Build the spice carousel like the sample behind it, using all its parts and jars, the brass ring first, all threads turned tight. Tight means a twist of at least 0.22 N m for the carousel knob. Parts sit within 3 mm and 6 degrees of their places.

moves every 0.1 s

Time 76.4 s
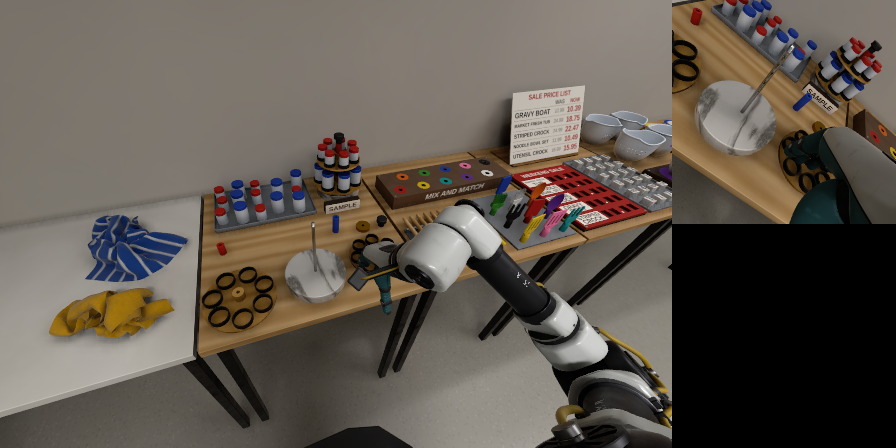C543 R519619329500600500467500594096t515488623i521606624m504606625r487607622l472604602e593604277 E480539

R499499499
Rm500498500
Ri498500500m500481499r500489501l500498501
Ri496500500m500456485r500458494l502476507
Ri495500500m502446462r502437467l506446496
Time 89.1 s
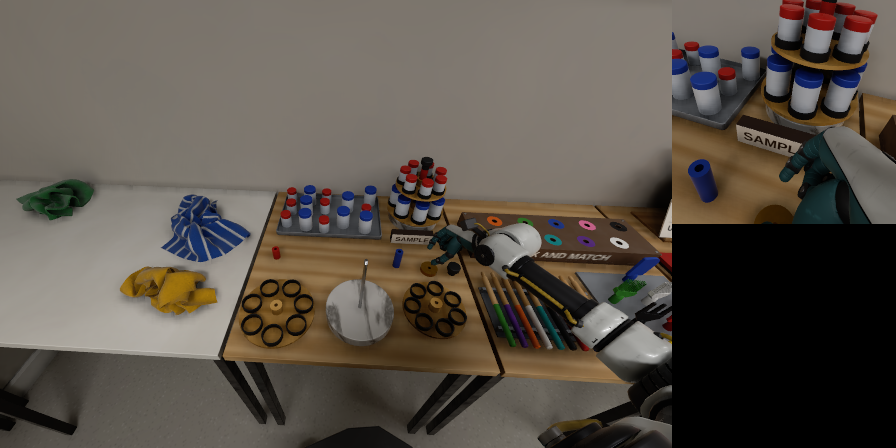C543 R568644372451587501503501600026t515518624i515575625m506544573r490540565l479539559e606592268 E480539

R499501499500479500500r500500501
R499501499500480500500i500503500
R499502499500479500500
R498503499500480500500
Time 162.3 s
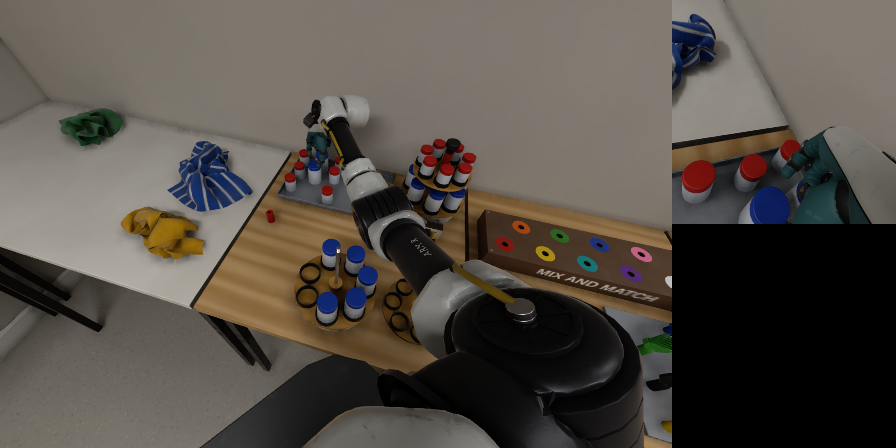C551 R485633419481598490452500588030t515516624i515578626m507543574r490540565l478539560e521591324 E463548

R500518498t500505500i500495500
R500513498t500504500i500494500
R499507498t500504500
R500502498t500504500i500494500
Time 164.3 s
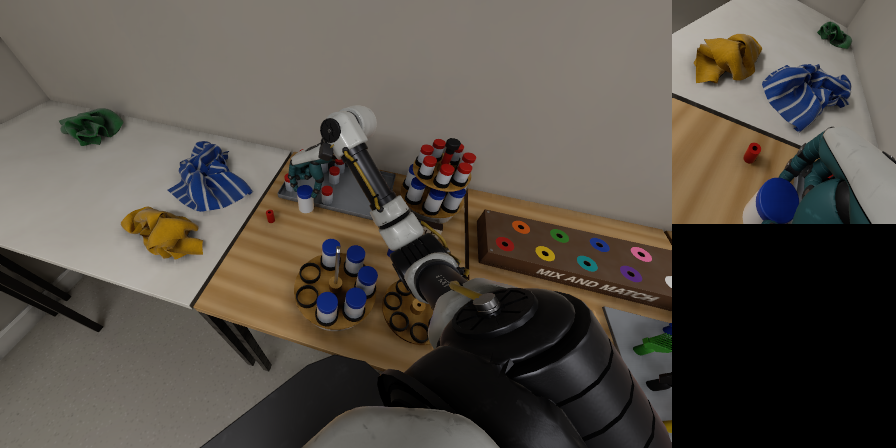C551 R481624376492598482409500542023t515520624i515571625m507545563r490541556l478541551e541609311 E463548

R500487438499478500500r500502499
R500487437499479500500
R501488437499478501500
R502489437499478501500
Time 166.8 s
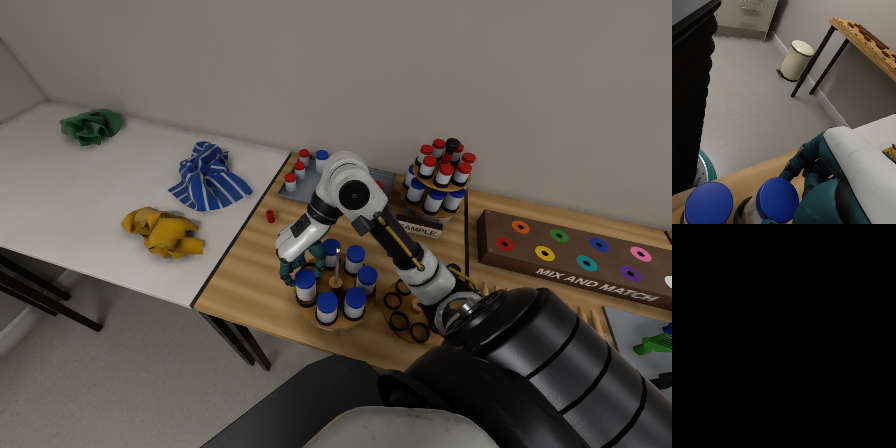C551 R485622311508598481408500460023t515521624i515571626m507545563r490543556l478541551e555619293 E463548

R500502497
R500506496
R499510497
R499512498
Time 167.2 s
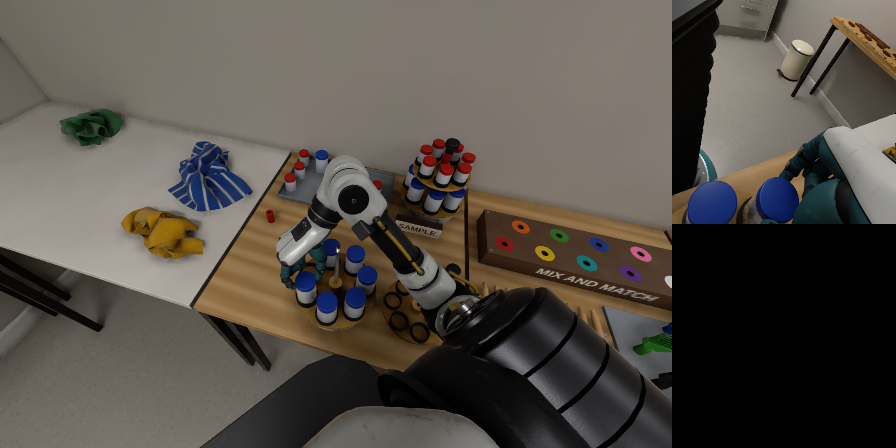C551 R485625311508598481408500460022t516521624i515571626m507545563r490543556l478541551e555620291 E463548

R499509499
R500505499
hold
R499500499t500506499i500494499
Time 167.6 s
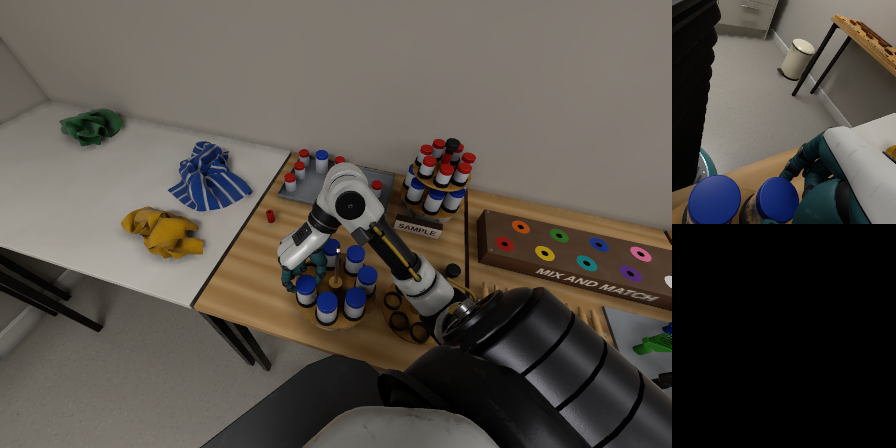C551 R486628311508598481408500460022t516521624i515571626m507545563r490543556l478541551e555621289 E463548

Rt499500500i500499500
Rt500498500i500502500
Rt500496500i500504500
Rt500495500i500507500m500499503r500499502l500499501
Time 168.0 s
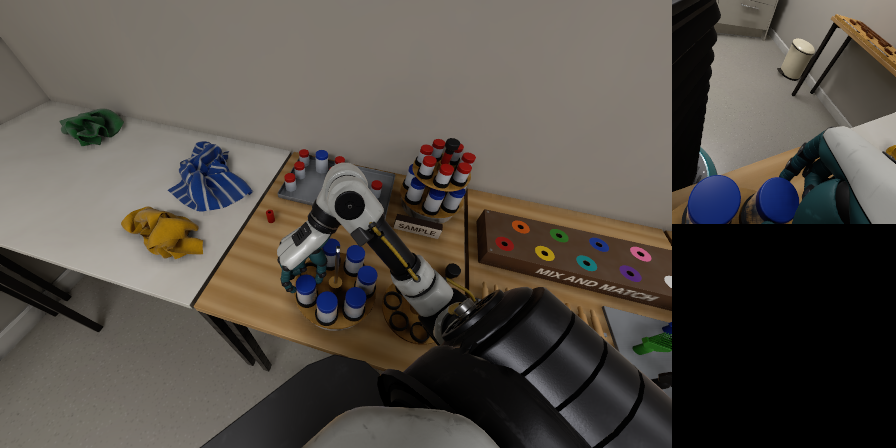C551 R485628311508598481408500460027t515518624i515574626m507545563r490543556l478541551e554622289 E463548

Ri500505500m500499507r500497503l501497503
Rt500499500m500498507r500498506l501498505
Rm500500506r500499504
R499497501499504499500m500500504l500500502
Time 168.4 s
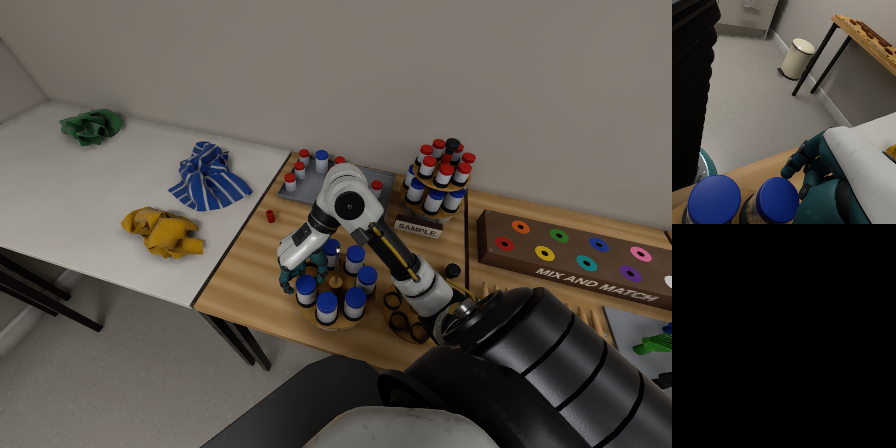C551 R485628311508598481408500460031t515515624i515579626m507543571r490540561l479539556e554622289 E463548

R498494504498511499500m499500503r500500502l500500502
R496491511498518499500
R493490518497521499500m500500501r500500502
R491491526497522500500t500498500i500502500r500500502l500500502
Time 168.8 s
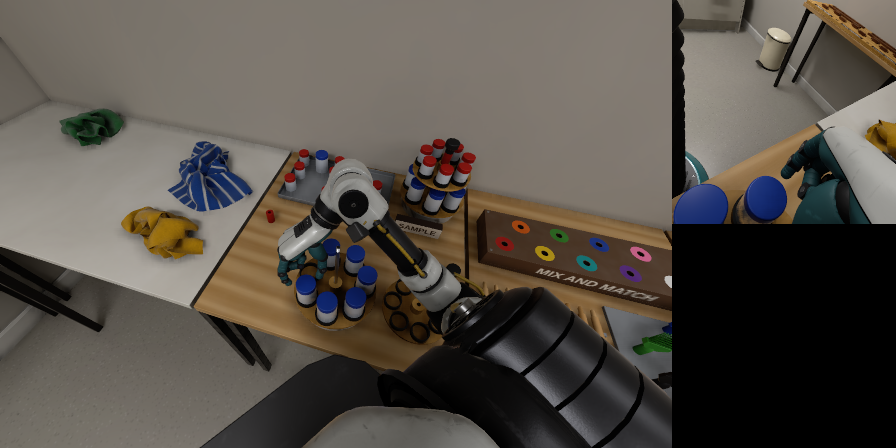C551 R484626314505597477402500478031t515515624i515579626m506543574r490540563l478539557e558619291 E463548

R490492533497522500500r500500502
R490493539497522500500i500501500r500500502
R491493543497522500500
R493495545497522500500
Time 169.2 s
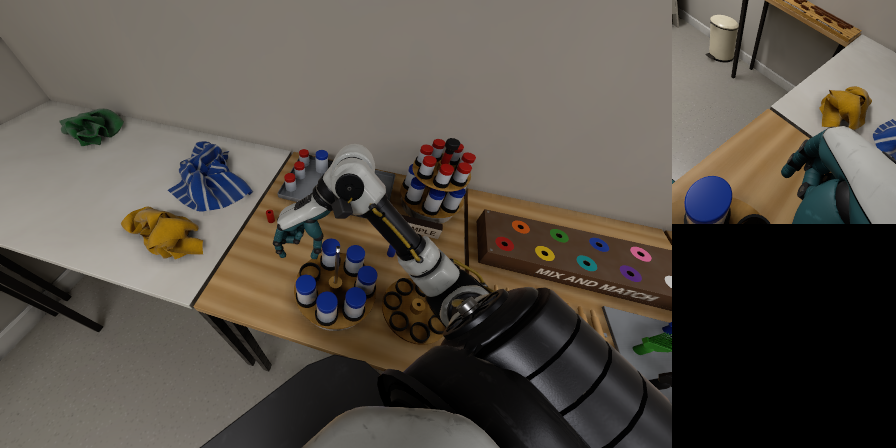C551 R480623328498596472400500507033t515513624i515580626m506543574r490540566l478539559e557616296 E463548

R495496547497522500500
R497497549497522501500
R499498550497522501500
R502499552497522501500
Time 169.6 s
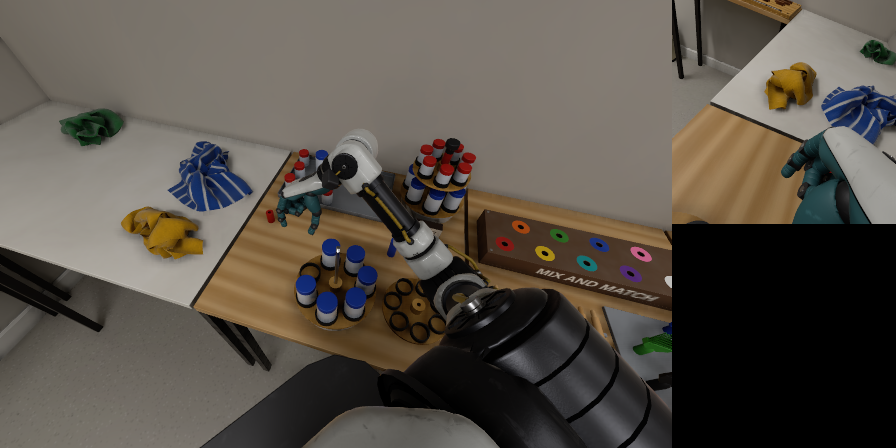C551 R479622347489594469406500535033t515513624i515580626m506543574r490540566l478539559e555613302 E463548

R504500552498522501500
R505501554498522502500
R507502556498522502500
R508502557498522502500
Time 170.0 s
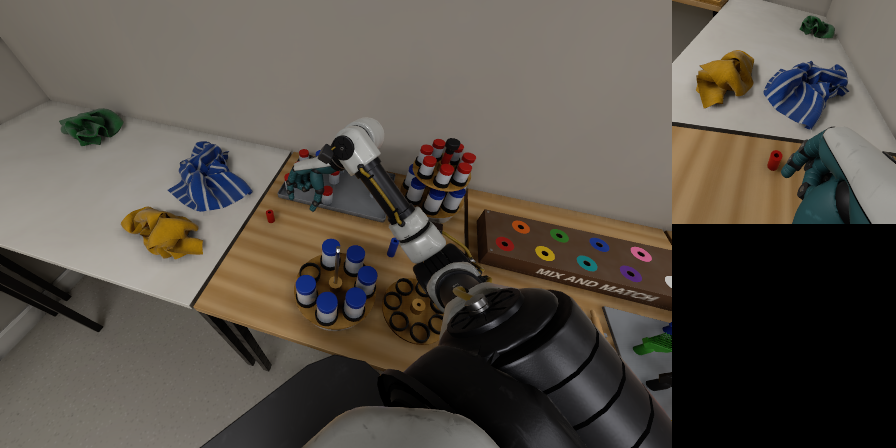C551 R481623368478593469420500560034t515513624i515580626m506543574r490540566l478539559e551610307 E463548

R509502558498522502500
R509503557499522502500
R510504557499522502500
R510504555499522503500
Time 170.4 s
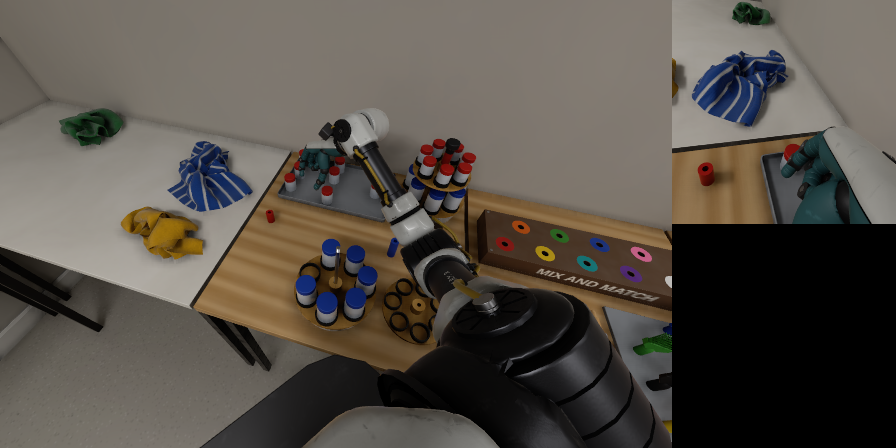C551 R484624387468591474437501578034t515513624i515580626m506543574r490540566l478539559e545606313 E463548

R510503554499522503500
R509503550499522503500
R508503545500522503500
R507503541500523503500
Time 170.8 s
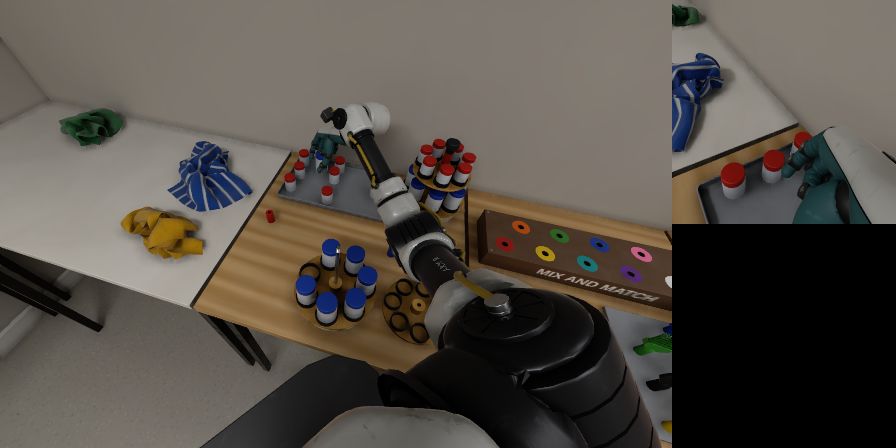C551 R487626410457589483465501594034t515513624i515580626m506544574r490540566l478539559e537601319 E463548

R507503536500523502500
R505502532500523503500
R505502527501522503500
R504501523501522503500
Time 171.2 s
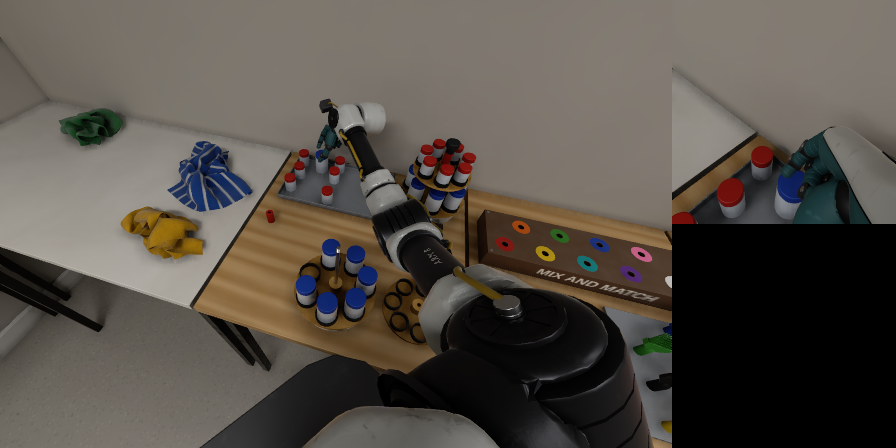C551 R490628424450587496493500600034t515513624i515580626m506544574r490540566l478539559e530597322 E463548

R503501520501522503500
R502500517501522503500
R501501512501520503500
R500499507501515502500
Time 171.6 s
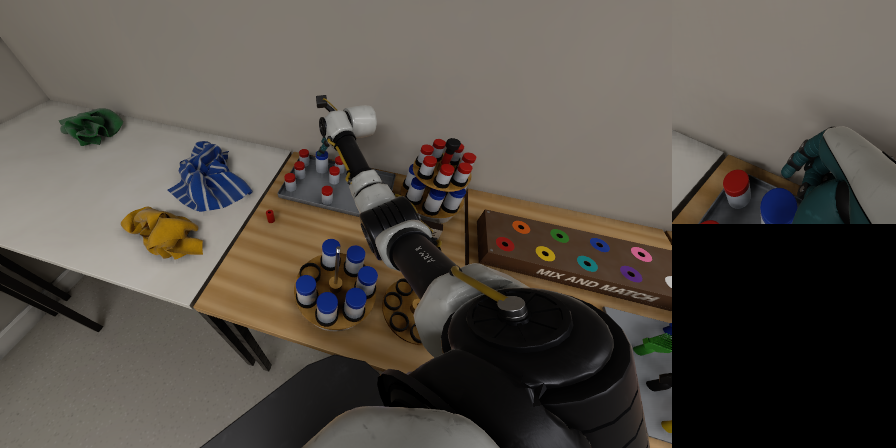C551 R491629431448585511521500598034t515513624i515580626m506544574r490540566l478539559e524596322 E463548

R499498503501508501500
hold
hold
R500498498500500500500
R500500498
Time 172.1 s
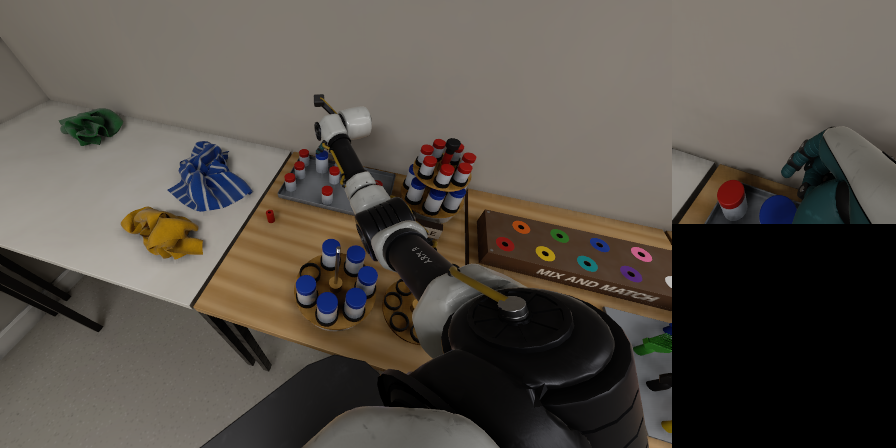C551 R491629433448584515528500596034t515513624i515580626m506544574r490540566l478539559e523596322 E463548

R501507497
R501515497t500505500i500495500
R501519497
R500518498t500505500i500495500
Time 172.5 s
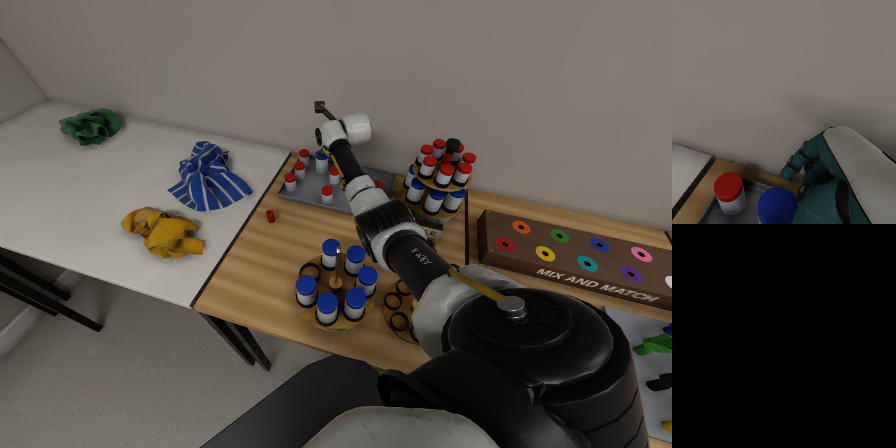C551 R491634433448584515528500596028t515517624i515577626m506543574r490540566l478539559e523597321 E463548

R500513498t500504500i500494500
R499507498t500504500i500494500
R500501499i500494500
R500500498t500502500i501496499
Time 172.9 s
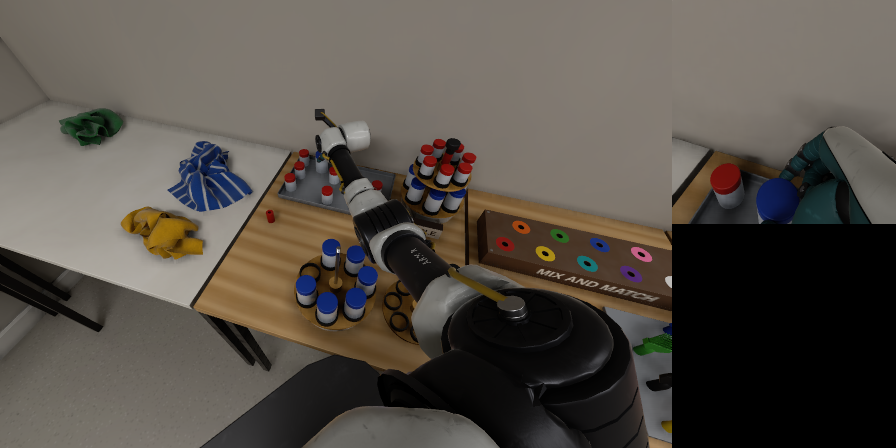C551 R491638433448584515528500596024t515519624i515573626m506543574r490540566l478539559e522597321 E463548

Rt500507499i501492498m500500498r500500499l501500499
Rt500511498i501489497m500500497r500500497l501501497
R499498498t500512498i501489498m500500497
R499497497500499500500t500511498m500500497r500500497l501500497
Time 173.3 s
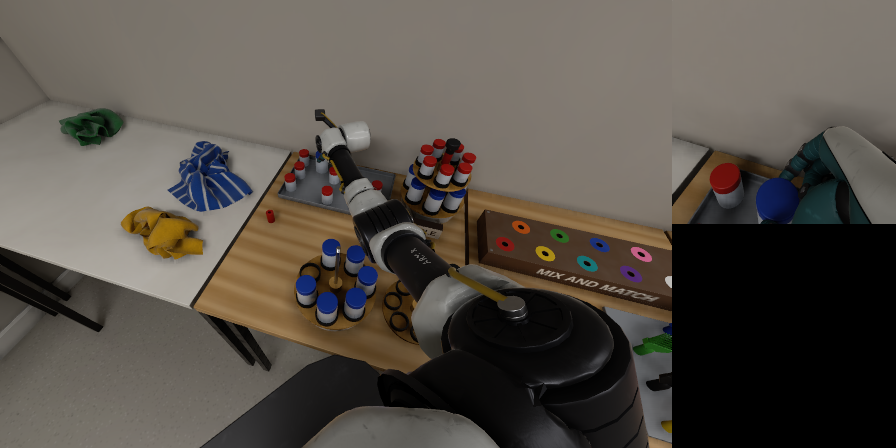C551 R491638433448584515528500596022t516520624i515571625m507544571r490540563l479540557e522597321 E463548

R498492493500493500500m500500497r500500497l500500498
R496487487500486500500m500500497l500500498
R492482474500480500500m500500497r500500497l500500498
R488480460500478500500
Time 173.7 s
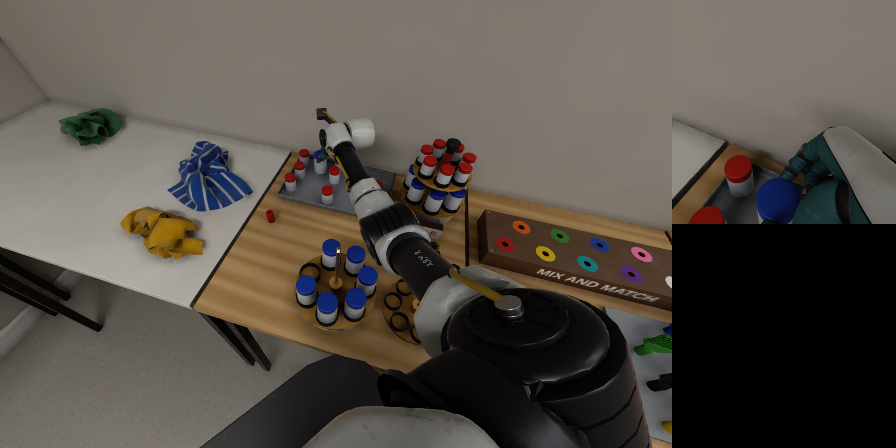C551 R490635428446584507514500599022t515520624i515571625m507544567r491540560l479540554e526599320 E463548

R485481448500477500500m500500497r500501497l500501498
R484481442500477500500
R485483439500477501500
R487484438500477501500t501510498m500501498r499501499l500501499
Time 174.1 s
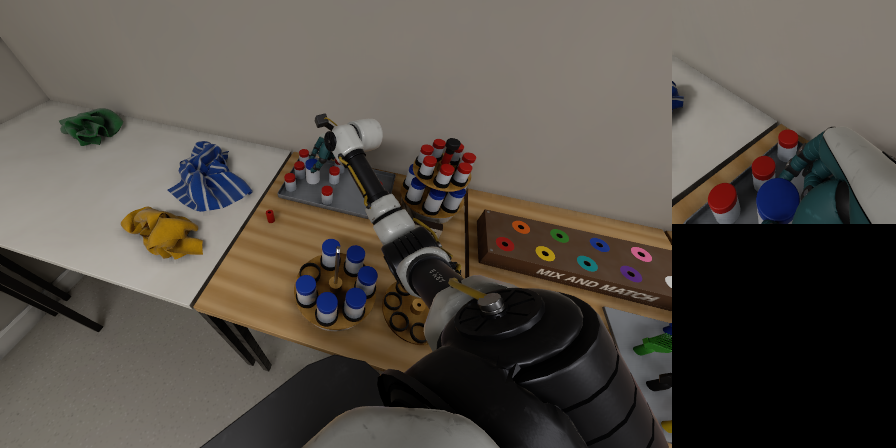C551 R484629408447584492485500599022t515520624i515571625m507544564r491541557l479541552e538608312 E463548

R490486438499477501500
R491487438499476500500
R492487438499477500500r500501499
R493488438500477500500
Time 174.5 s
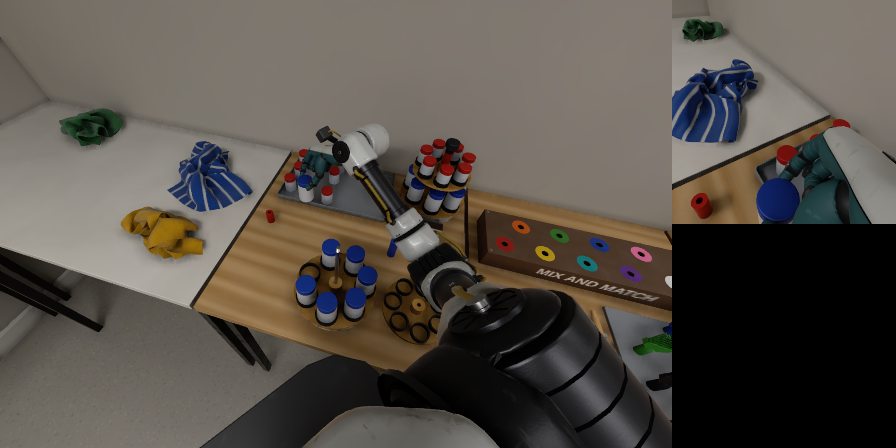C551 R481625385451584477457500590023t515520624i515571625m507545563r490542556l478541551e551611306 E463548

R495488436500477500500
R497489437499477501500
R499489437499477501500
R500491437499477500500
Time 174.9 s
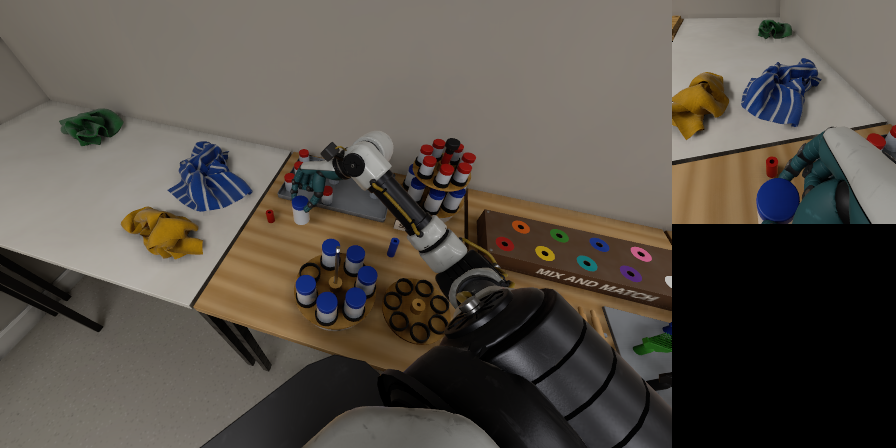C551 R479622361460584464433500574023t515520624i515571625m507545563r490542556l478541551e563610302 E463548

R502493436500477500500
R505495437499477500500
R509498441499477500500
R513502448499478500500t502511498
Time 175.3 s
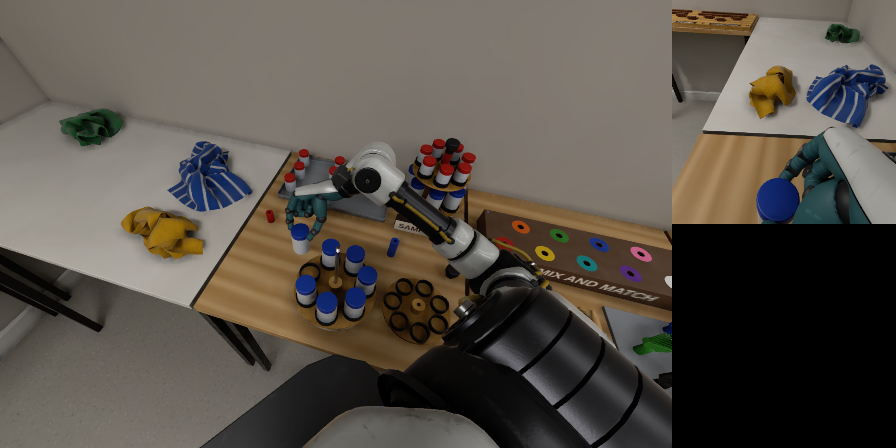C551 R482621337473584454414500551023t515520624i515571625m507545563r490542556l478541551e576603299 E463548

R513503461499479501500
R511503475499481501500
R506501489500488500500
hold
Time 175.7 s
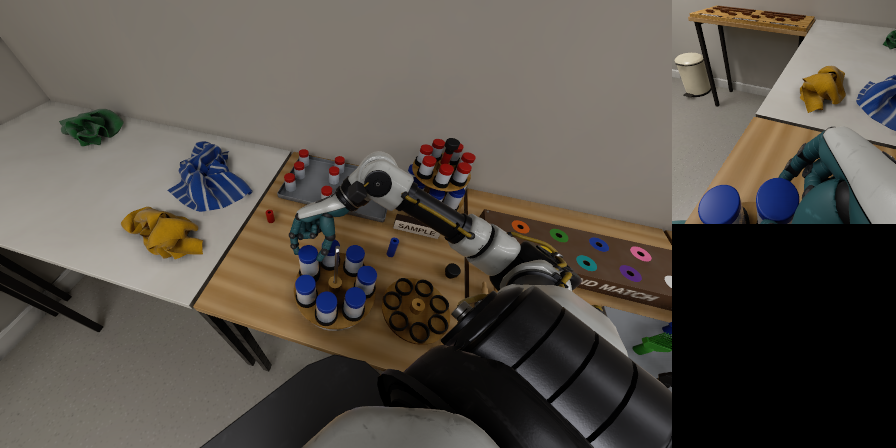C551 R486623326484584448404500529023t516520624i515571625m507545563r490542556l478541551e581598299 E463548

R499498499500499500500
hold
hold
hold
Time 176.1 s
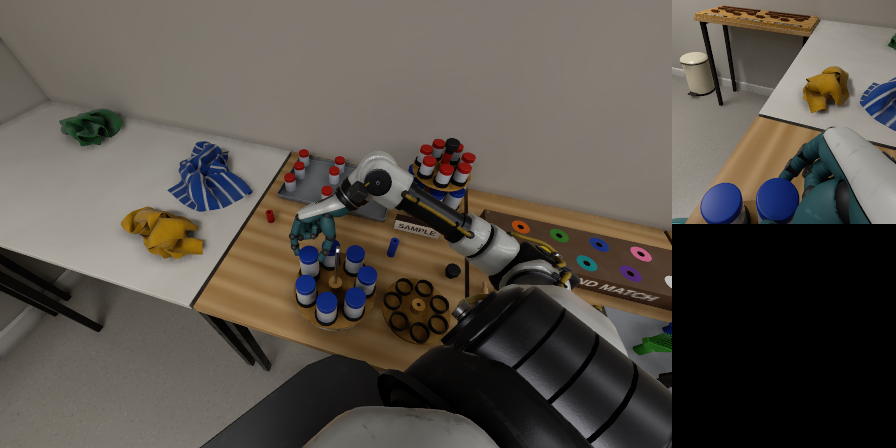C551 R487622326484584448404500528023t516520624i515571625m507545563r490542556l478541551e581598299 E463548

R498501500
R497504500
R497509500
R498511500
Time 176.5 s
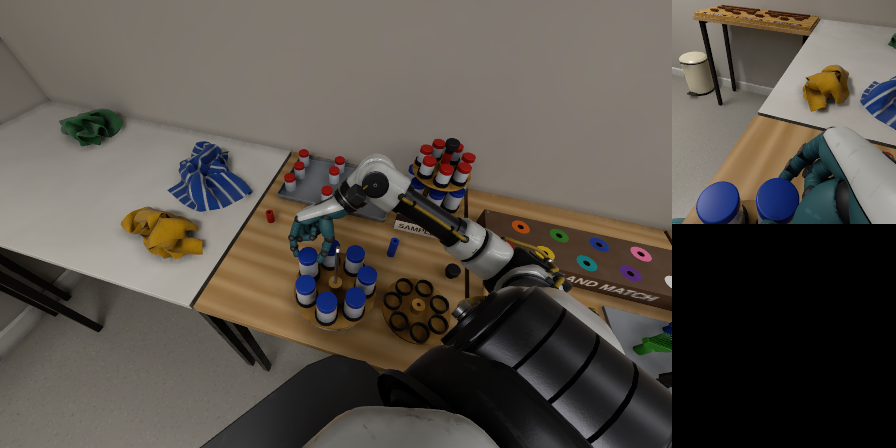C551 R486624326484584448404500528023t516520624i515571625m507545563r490542556l478541551e579601298 E463548

R499511500
R500507501
R500503501
R500501500t501508499i501492499
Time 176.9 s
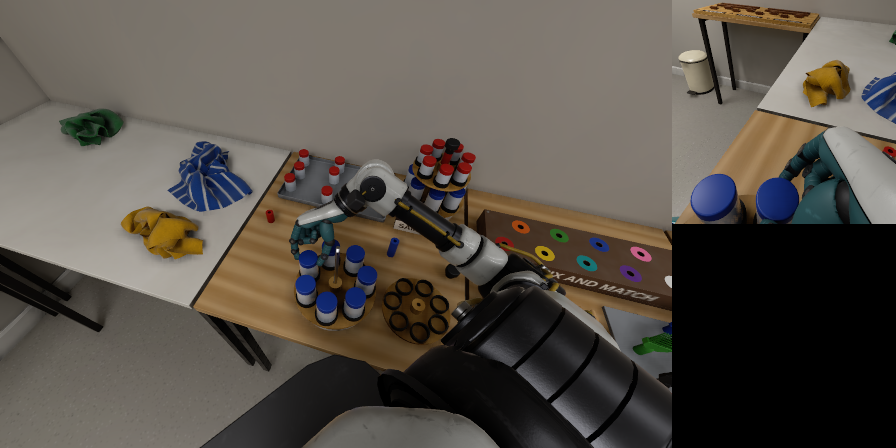C551 R486628327484584448404500528023t516520624i515571625m507545563r490542556l478541551e578604296 E463548

Rt500503500i500497500
Rt500499500i500501500
Rt499497500i500503500
Rt499495500i500505500
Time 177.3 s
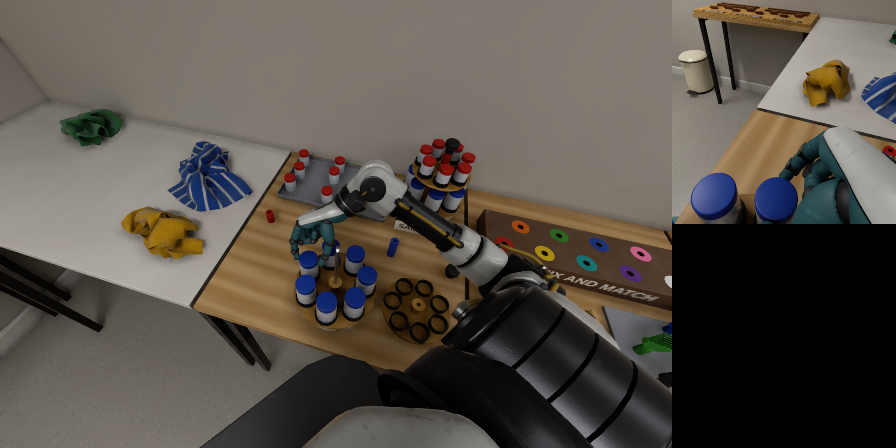C551 R486628327484584448404500528026t516518624i515573626m507545563r490542556l478541551e578604296 E463548

Rt499495500i500506500m500499505r500500503l500499501
R499498499t499498500m500498507r500499504l501498505
Rt499500500i500502500m500498507r500500505l500499504
Rm500500506r500499504l500499503
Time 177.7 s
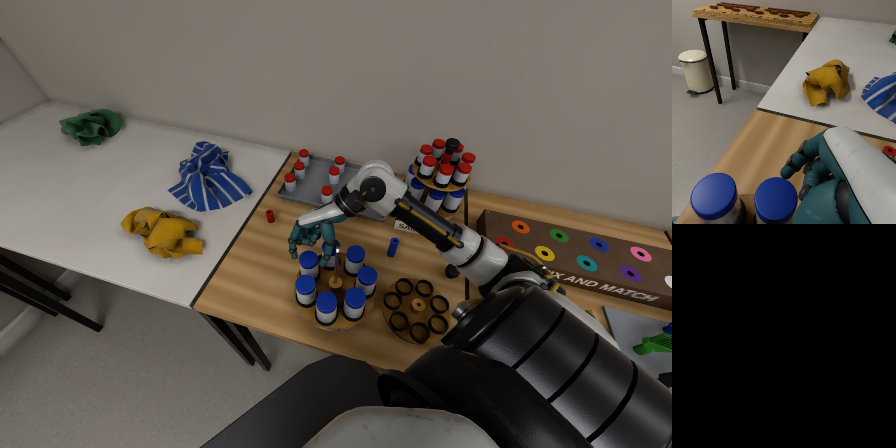C551 R486628327484584448404500528031t515514624i515579626m507542570r490542561l478540555e578604296 E463548

Rt500501500r500500503l500500502
Rm500501503
Rr500500502l501500502
hold
Rr500500502l500500502
R500492501r500499501
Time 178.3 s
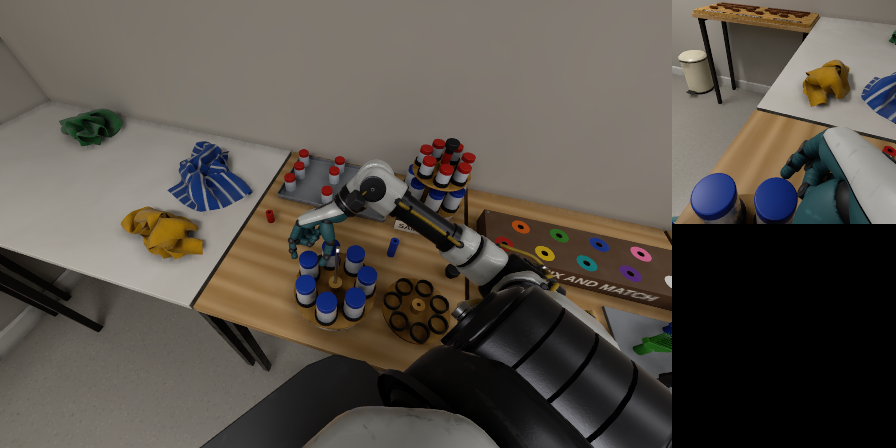C551 R486628327484584448404500528031t515515624i515579626m507543574r490541565l479539558e578604296 E463548

R501481505501499499500r500499501l500500501
R504473514503497499500t500505500i500494500r500499501
R508472525506495498500
R513480537508493498500t500505500i500494500
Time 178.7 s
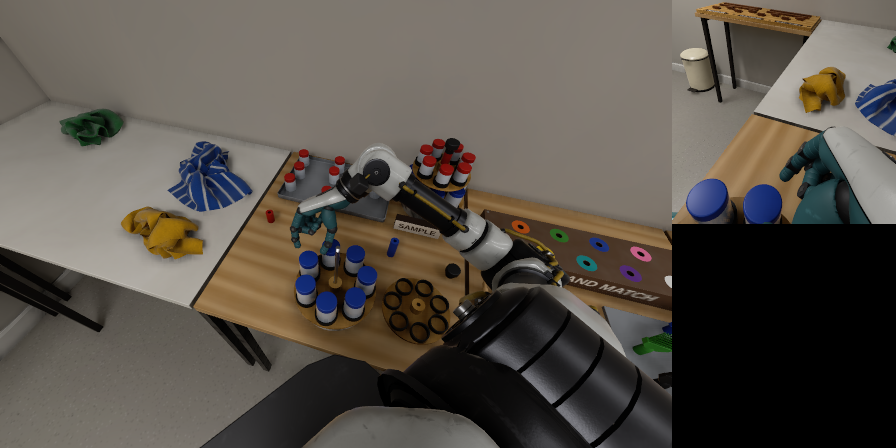C551 R488621332487586450403500525025t515519624i515574626m507543574r490540566l478539559e578598302 E463548

R517490545509492498500t500504500i500496500
R519504548509491499500t500501500
R520514546510491499500t500505499i500493498m500500499r500500499l501500499
R520522545509492498500t500502500i500499500m499500500r499500500l501500500
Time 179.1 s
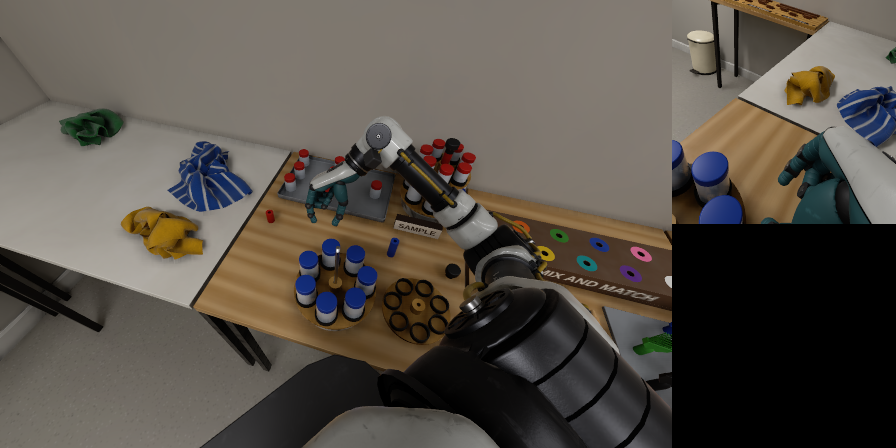C551 R495621350493591460401499514019t515522624i515569625m507543574r490540566l479539559e571598308 E463548

R520525544508494498500i500501500r500500501
R517523539506495499500m500500501r500500501l500500501
R514519532
R509512521
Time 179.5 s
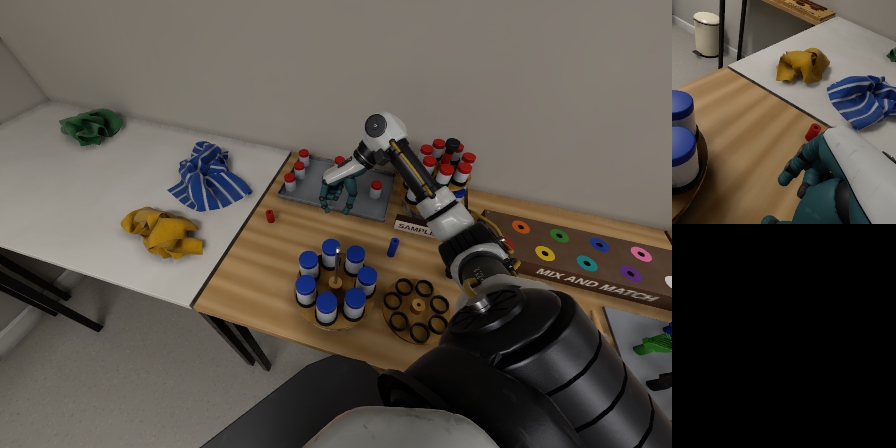C551 R502630365497594466400499507018t515523624i515570625m506543574r490540566l479539560e561601312 E463548

R505505510
hold
hold
R499498498501500500500
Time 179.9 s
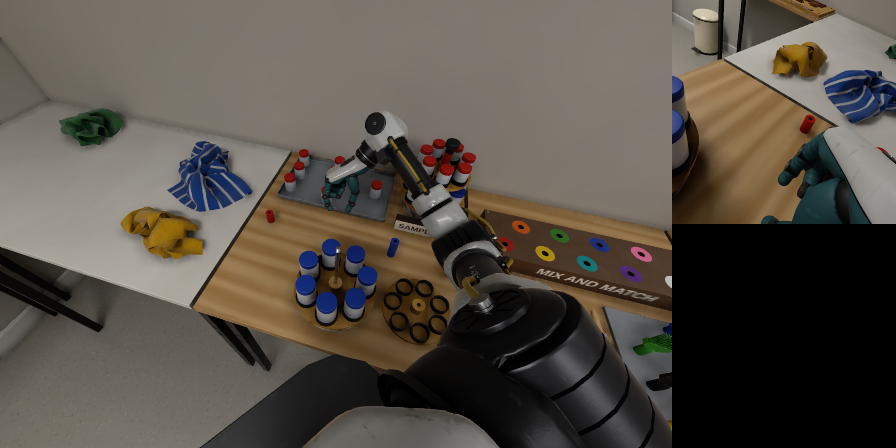C551 R504632368497594467400500507018t515523624i515570625m506543574r490540566l479539560e559601313 E463548

B500500499
B501503492
R500498499 B504509479
B506516463
